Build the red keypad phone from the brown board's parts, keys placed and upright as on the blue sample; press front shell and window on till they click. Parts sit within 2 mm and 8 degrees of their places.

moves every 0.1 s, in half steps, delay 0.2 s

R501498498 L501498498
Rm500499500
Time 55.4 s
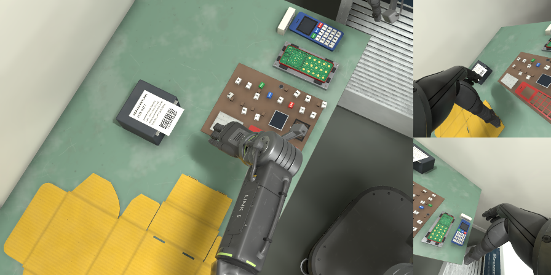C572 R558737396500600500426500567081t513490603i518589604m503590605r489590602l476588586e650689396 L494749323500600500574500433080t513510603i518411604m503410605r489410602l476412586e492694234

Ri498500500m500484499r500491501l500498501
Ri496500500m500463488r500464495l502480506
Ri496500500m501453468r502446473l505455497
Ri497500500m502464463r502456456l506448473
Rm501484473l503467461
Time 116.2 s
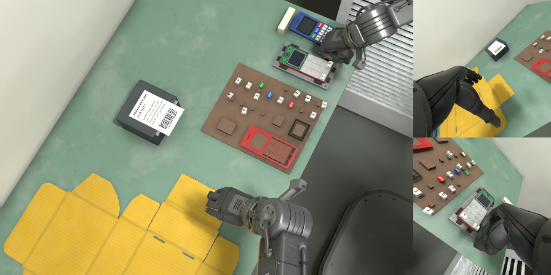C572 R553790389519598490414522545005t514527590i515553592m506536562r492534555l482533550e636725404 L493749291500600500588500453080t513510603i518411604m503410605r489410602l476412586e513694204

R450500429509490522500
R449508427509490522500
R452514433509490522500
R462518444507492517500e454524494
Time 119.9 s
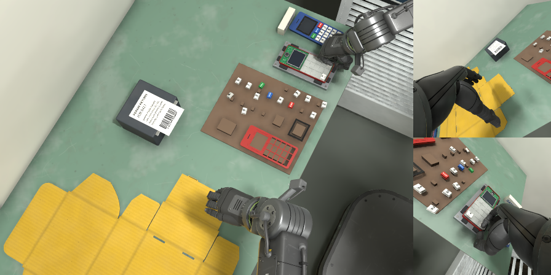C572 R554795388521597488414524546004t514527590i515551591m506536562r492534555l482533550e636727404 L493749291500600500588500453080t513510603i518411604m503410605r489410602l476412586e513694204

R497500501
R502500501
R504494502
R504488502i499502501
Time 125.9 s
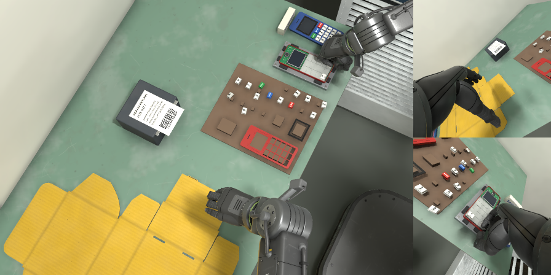C572 R554795387521597489415524546004t514527590i515551591m506536562r492534555l482533550e635726404 L493749291500600500588500453080t513510603i518411604m503410605r489410602l476412586e513694204

R504488502
R504480511
R503474517i500499500
R504478515
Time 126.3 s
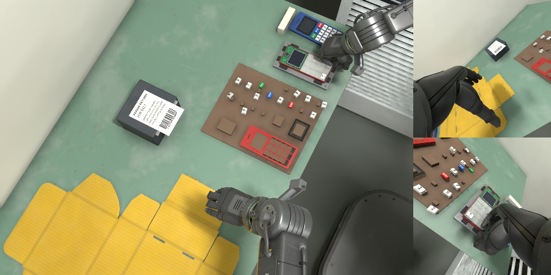C572 R554794388521597489415524546005t514527590i515552592m506536562r492534555l482533550e635726404 L493749291500600500588500453080t513510603i518411604m503410605r489410602l476412586e513694204

R503488508i500499499
hold
hold
hold
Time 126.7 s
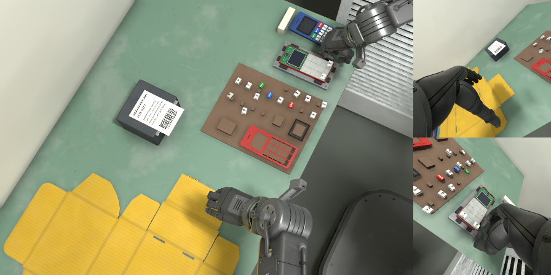C572 R554791390521597488415524546005t514527590i515552592m506536562r492534555l482533550e637725404 L493749291500600500588500453080t513510603i518411604m503410605r489410602l476412586e513694204

R495494491503498504500
R488492479503496508500
R475490464507492514500
R467492449507490517500
R457496437508490520500
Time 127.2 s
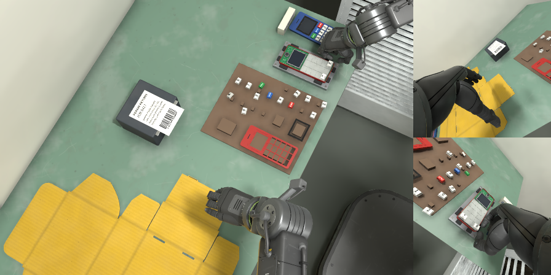C572 R553790389520598490414522545005t514527590i515552591m506536562r492534555l482533550e636725404 L493749291500600500588500453080t513510603i518411604m503410605r489410602l476412586e513694204

R450502429509490522500e450520498
R449508427509490522500e446524496
R452512433509490522500e445524494
R461516446507490519500
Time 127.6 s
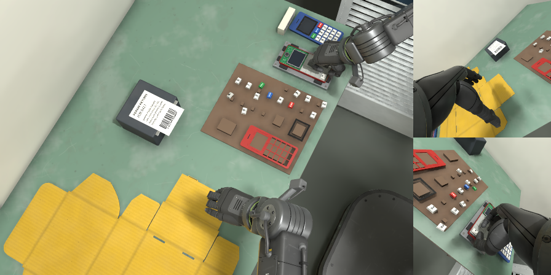C572 R546790379509599496409510541005t514527590i515552591m506536562r492534555l482533550e630728404 L493749291500600500588500453080t513510603i518411604m503410605r489410602l476412586e513694204

R472520460507492514500
R485520475
R493518488
R498512495499500502500
